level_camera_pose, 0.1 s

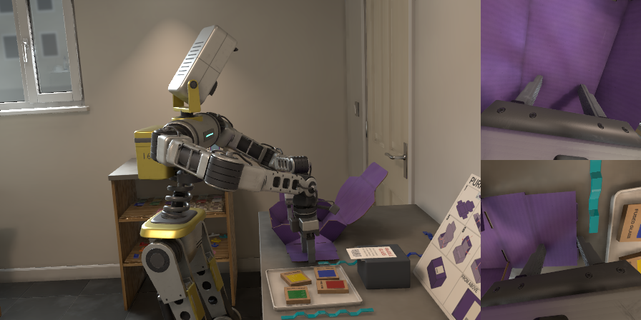R 169 546 1433, 4 100 6, 13 6 -99, 61. L 186 549 1716, 0 98 -20, -100 0 0, 70. Base. Camera 565, -1 18 98, 100 6 0
R542637608504600506513506401061 L547637679500598480400500500070 B500500500

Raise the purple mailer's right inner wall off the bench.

R542636610514599509513507401060 L547641679500598479400501500070
